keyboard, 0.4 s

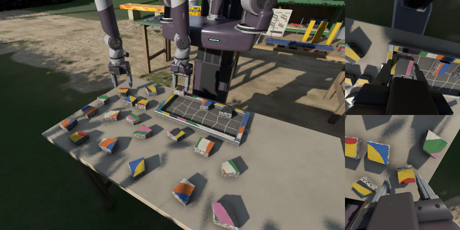R -268 457 797, 1 100 0, -100 1 6, 70. L 41 440 742, 1 100 0, 87 -1 -49, 55. Base. Camera 1322, -1 64 76, 100 1 0

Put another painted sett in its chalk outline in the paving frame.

R> a1 w1 L> a2 f1 w1 x13
